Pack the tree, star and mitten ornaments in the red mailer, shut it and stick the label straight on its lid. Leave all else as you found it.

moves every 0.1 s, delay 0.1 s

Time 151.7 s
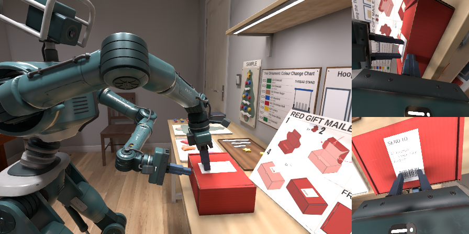C513 R524578405517599501506500400038e477496346 L513583404597524506476597499000e466553474

R500471482500497501500e490486483 L486476522500499500521e507489520
R500474468500494502500e486488474 L490469532e509483529
R499477457500492502500e482493465 L491464538500500500516e508481536
R498480451499491502500e479497462 L492463540e505481539
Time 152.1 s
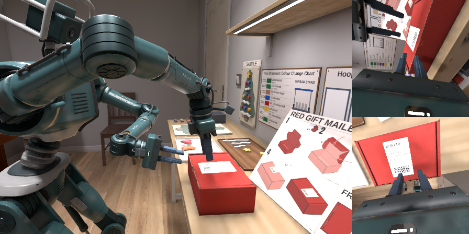C513 R524566395516599502512500401038e472491339 L507572414597524506476597498025e468549482

R498480450499490502500e478499465 L493463539500499499510e503481537
R498479450499490502500e478500467 L494470532e501483529
R499479450499491502503e478501470 L495478523
R499480450500491503500e479502474 L497488513
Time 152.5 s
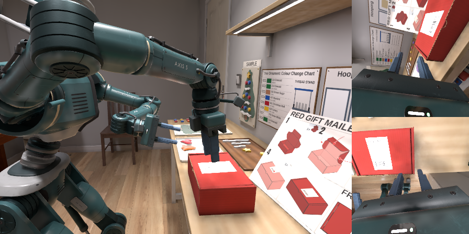C513 R523557374513599503527500404039e463491323 L504558429597524506476597498039e470542497

R498481453500491503500e480502478 L500496505
R499484461499493502500
R499488472499495501500
R500494485
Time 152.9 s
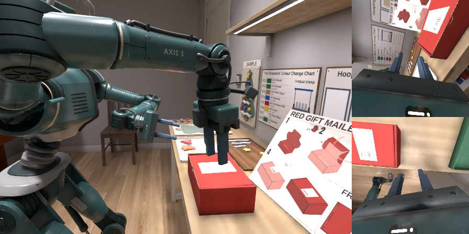C513 R523550356509599505538501407041e455491314 L504556431597524506476597498039e470540500

R500498495499499500500
hold
hold
hold
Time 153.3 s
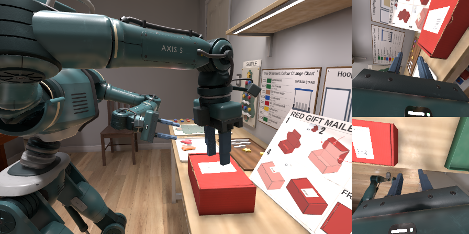C513 R523549354509600504539500408041e453492312 L504556431597524506476597498039e470540500

hold
hold
hold
hold
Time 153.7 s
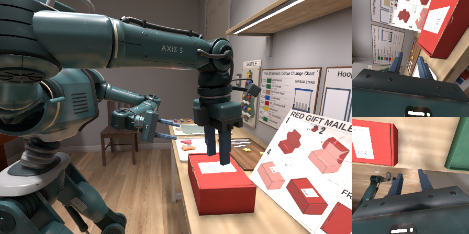C513 R523549354509600504539500408041e453492312 L504556431597524506476597498039e470540500

hold
hold
hold
hold
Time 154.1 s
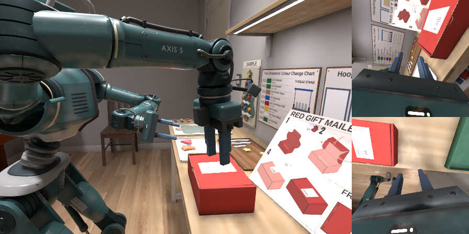C513 R523549354509600504539500408041e453492312 L504556431597524506476597498039e470540500

done
